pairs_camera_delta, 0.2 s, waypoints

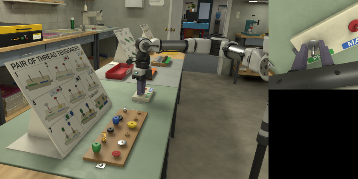R 33 10 1107, -4 95 32, 48 -26 84, 25. Camera 399, 3 -95 -32

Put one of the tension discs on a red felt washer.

position x=+0 y=+0 z=+0 rotation rx=+0.0 ry=+0.0 rz=-0.1 grip=+11
